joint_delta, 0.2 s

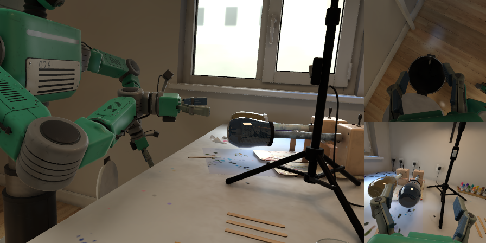R joints 58 22 103 116 -26 82 83, 578 -43 951, 100 10 0, 10 -99 -9, 115. L joints 77 75 48 131 16 61 114, 309 429 612, 37 17 -91, 43 -90 1, 74. Torso joints 222. Camera 602 -862 1052, -11 98 -18, 99 12 5

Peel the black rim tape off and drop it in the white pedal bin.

R500500500499500499500500 L545530507533536519448500
